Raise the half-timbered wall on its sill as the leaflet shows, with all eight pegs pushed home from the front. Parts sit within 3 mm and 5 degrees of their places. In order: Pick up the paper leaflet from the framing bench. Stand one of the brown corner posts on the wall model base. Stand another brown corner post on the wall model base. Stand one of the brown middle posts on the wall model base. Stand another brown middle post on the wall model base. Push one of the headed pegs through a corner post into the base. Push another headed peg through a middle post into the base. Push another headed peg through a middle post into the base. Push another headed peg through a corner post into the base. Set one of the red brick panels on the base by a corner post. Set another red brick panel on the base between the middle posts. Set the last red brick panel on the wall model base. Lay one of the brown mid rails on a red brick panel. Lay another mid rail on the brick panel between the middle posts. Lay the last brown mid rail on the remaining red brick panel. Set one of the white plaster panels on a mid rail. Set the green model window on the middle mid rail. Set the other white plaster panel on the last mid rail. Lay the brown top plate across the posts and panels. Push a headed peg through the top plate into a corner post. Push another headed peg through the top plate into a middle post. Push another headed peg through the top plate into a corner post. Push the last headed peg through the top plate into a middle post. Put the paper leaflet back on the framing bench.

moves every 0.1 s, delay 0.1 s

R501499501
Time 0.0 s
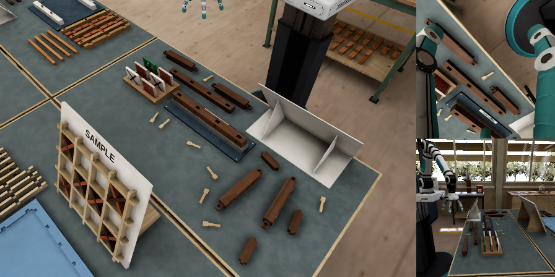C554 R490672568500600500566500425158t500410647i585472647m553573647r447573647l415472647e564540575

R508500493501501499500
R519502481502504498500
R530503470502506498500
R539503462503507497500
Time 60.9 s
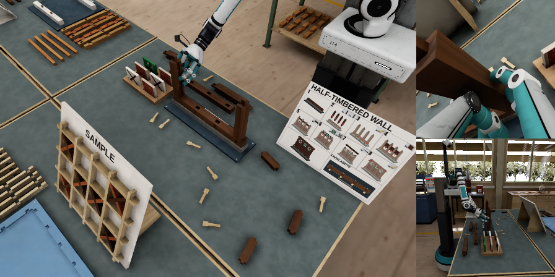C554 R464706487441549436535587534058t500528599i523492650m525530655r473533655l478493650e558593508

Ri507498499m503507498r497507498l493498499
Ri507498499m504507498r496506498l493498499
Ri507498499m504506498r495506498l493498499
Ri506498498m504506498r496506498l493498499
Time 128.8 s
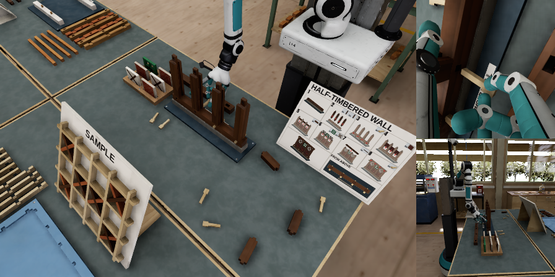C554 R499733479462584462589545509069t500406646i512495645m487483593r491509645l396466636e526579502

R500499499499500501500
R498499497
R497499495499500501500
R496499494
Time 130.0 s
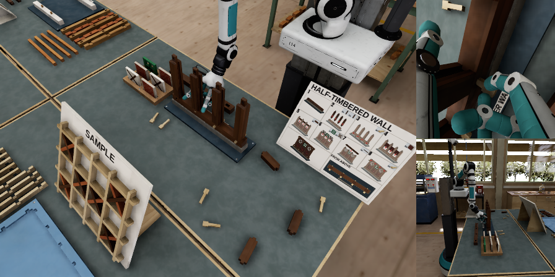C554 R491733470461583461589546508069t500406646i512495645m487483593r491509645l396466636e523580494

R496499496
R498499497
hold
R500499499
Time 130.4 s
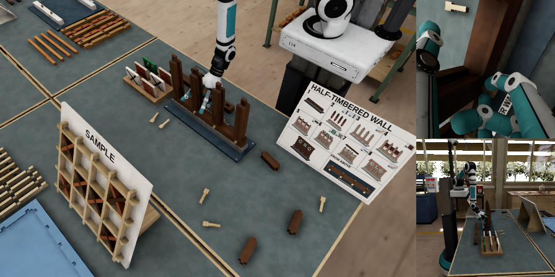C554 R489733469461583461589546508069t500406646i512495645m487483593r492509645l396466636e523580492

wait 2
Ri506498500r496505500
hold
Rr496505500
Ri506498500r497505500
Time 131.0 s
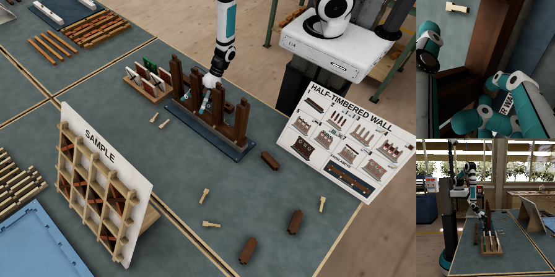C554 R489733469460583461589546508071t500406646i515495645m487483593r491512644l396466636e523580492

Ri505499501r497506502
Rr498504502
Ri502500502
Ri500500501r500500501
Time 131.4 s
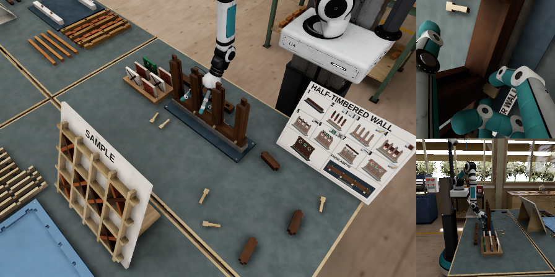C554 R489733468460583461589546508076t500406646i522493646m487483593r487518646l396466636e523580492

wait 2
R511493511
R521485522499500500500
R520472524497500500500
R514460520495500500500
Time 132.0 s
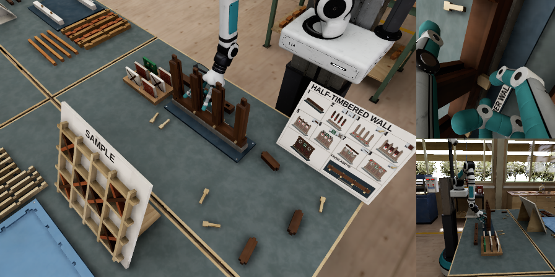C554 R493730473460583461589546508076t500406646i521493646m487483593r487518646l396466636e525577496

R506449510494500500500
R500443500493499501500
R499442492492498501500
R501443487492497501500
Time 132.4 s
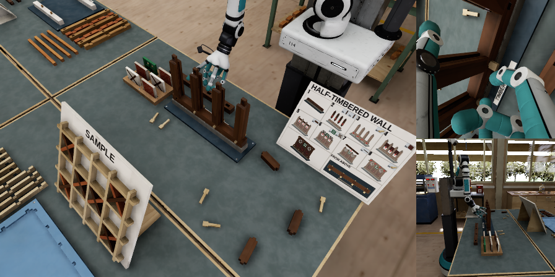C554 R497709478460579454588547504076t500406646i521493646m487483593r487518646l396466636e539560501

R503444482492496501500
R504446476493495501500
R504450469493493501500
R503457462494491501500
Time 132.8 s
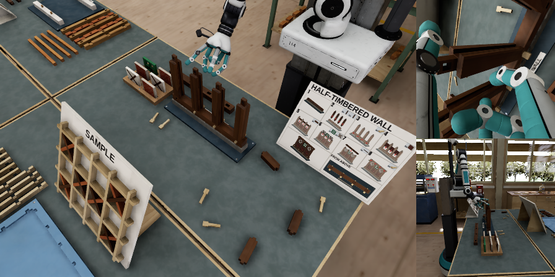C554 R498685470461573444587549503076t500406646i521493646m487483593r487518646l396466636e557544494

R497469454496490502500
R490481448498490502500
R483496446500491502500
R480509447501492502500
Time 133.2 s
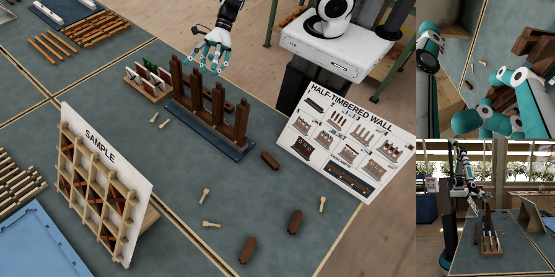C554 R497671450468569435585551513076t500406646i521493646m487483593r487518646l396466636e566539485

R480519449502493502500
R482526451503495502500
R487532452503497501500
R491535454504498501500
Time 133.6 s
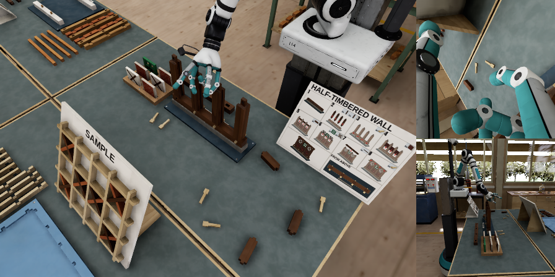C554 R488678428473571434582553524076t500406646i521493646m487483593r487518646l396466636e554545475

R495538456505498501500
R499540457505499501500
R503541459504500500500
R507541460504500500500
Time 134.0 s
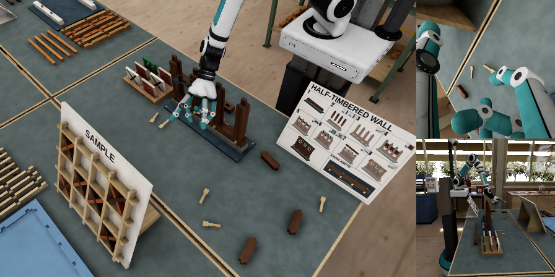C554 R485694408475575439581551530076t500406646i521493646m487483593r487518646l396466636e543556461

R510542460505500500500
R512542460505501499500
R512541460504502499500
R512539460504501500500
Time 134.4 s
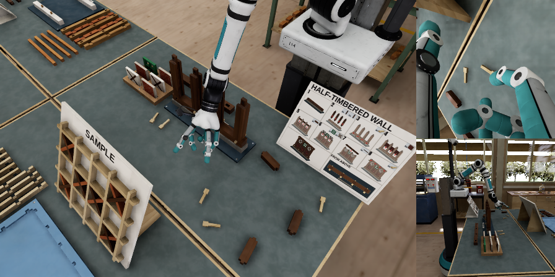C554 R489713389476579444582548533076t500406646i521493646m487483593r487518646l396466636e538569445

R511537464504501500500
R510533470504500500500
R507527479
R504521487502500500500
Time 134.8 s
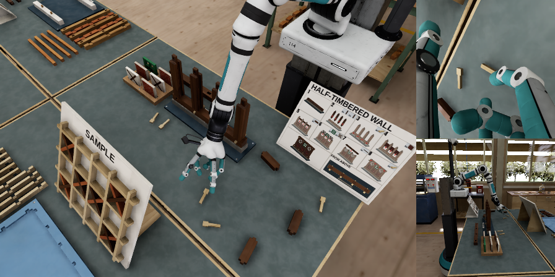C554 R493729373477583449582545535076t500406646i521493646m487483593r487518646l396466636e539583430

R502515495
R500509500
R500504501
hold
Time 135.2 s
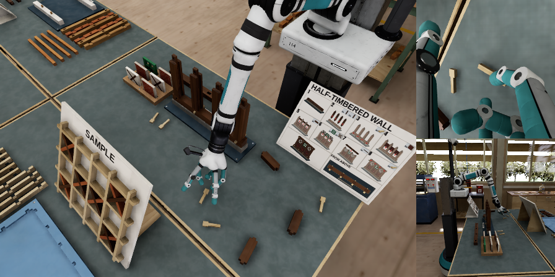C554 R494737369477584451582544536076t500406646i521493646m487483593r487518646l396466636e538590426

hold
hold
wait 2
R499499502
hold
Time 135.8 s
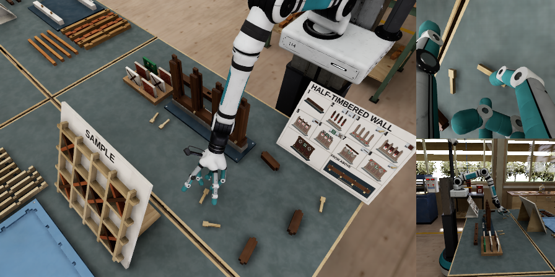C554 R494737369477584451582544536076t500406646i521493646m487483593r487518646l396466636e538590426

hold
hold
R500507501
R500516501
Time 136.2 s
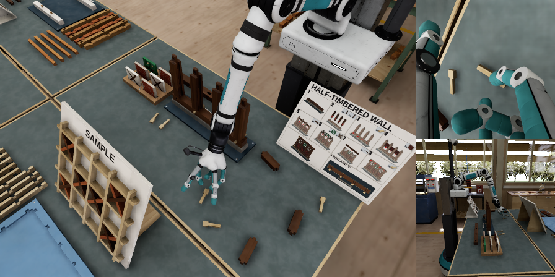C554 R494738370477584451582544536076t500406646i521493646m487483593r487518646l396466636e538590426

R500519501
R500517501
R501513501
R501508501
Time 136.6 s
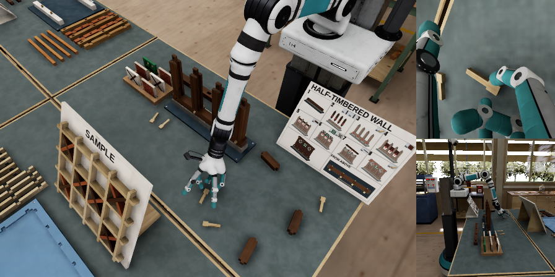C554 R494746370477584451582544536076t500406646i521493646m487483593r487518646l396466636e536597425

R501504501
R500500501
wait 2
Ri494502500r504495500
Ri491503497r506492497
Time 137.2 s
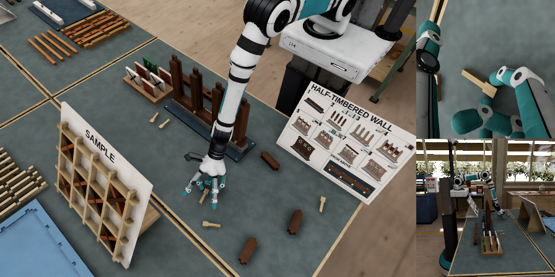C554 R494748370477584451582544536076t500406646i521493646m487483593r487518646l396466636e536600424

R500499501i490503496r506492497
Ri489503495r507491495
Ri491503496r506491495
Ri491504496r507491495
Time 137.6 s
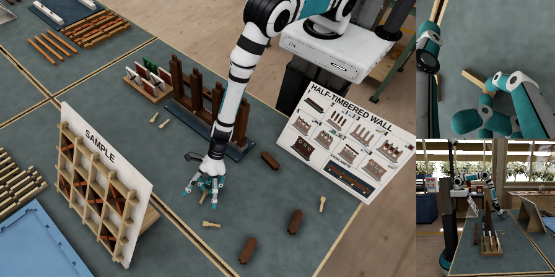C554 R494748370477584451582544536070t500406646i512495644m487483593r492511644l396466636e536600424

Rr507492494
hold
Ri491505494r508494495
Ri490505494
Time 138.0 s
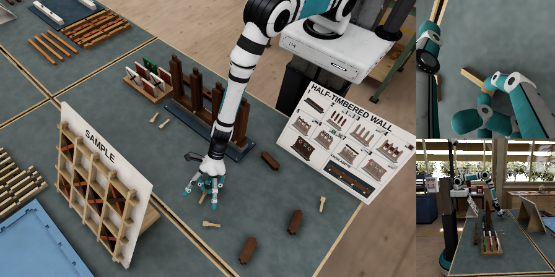C554 R494748370477584451582544536069t500406646i512494645m487483593r492508644l396466636e536600424

Rr507495495
hold
R500497501
R499483502
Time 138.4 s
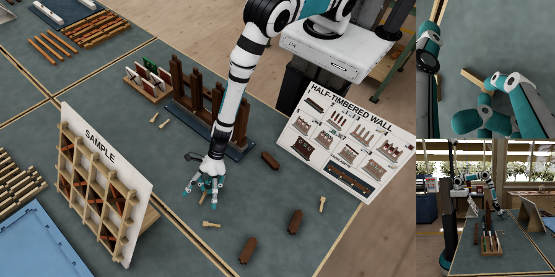C554 R494748370477584451582544536069t500406646i511494645m487483593r491509645l396466636e536600424

R498468506499501500500
R492460520498504500500
R486458533496506500500
R484458540496508499500
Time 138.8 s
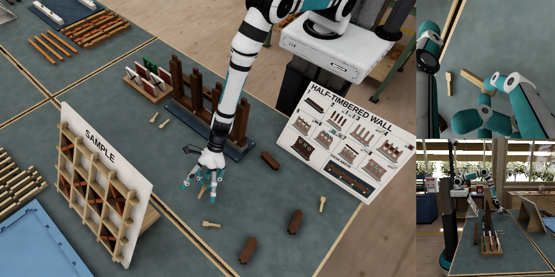C554 R492736373475583450583545533070t500406646i511494645m487483593r491509645l396466636e537589428

R485459541496508498500
R485458540496508499500
R485457539495509500500
R485458539494509500500
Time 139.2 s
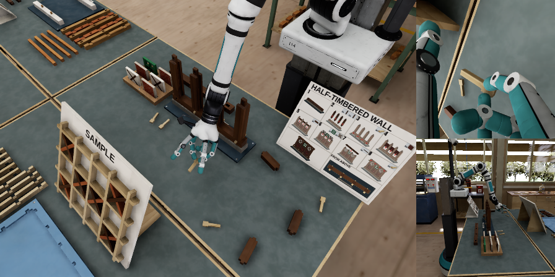C554 R485718391470580448587545520070t500406646i511494645m487483593r491509645l396466636e537573442

R484458539494508501500
R484458540493508502500
R485459541493508502500
R487461543493508502500
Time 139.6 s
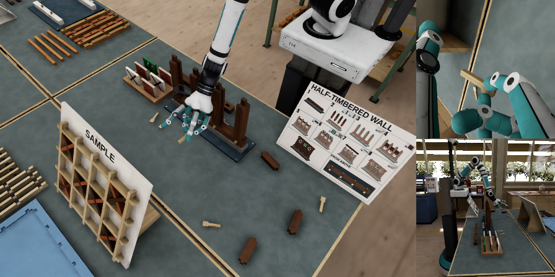C554 R478699408461574445588548504070t500406646i511494645m487483593r491509645l396466636e541559457

R489462544492507502500
R491464546492506503500
R494467549493506503500
R498470552494506503500
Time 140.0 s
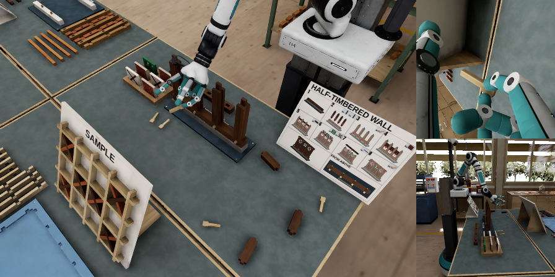C554 R473682427453566442585551488070t500406646i511494645m487483593r491509645l396466636e548550472

R502474553494505503500
R506480555495504502500
R509487557497504501500
R513496557498503500500
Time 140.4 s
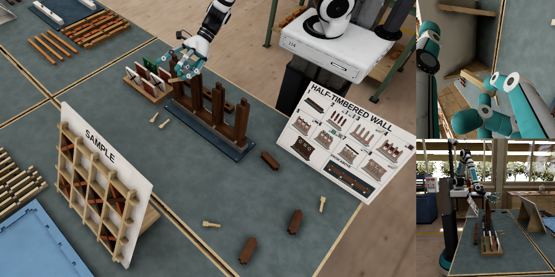C554 R473671450446559440582552477070t500406646i511494645m487483593r491509645l396466636e555544484

R516505556
R517516553501500499500
R517526549504499498500
R516535543505498497500
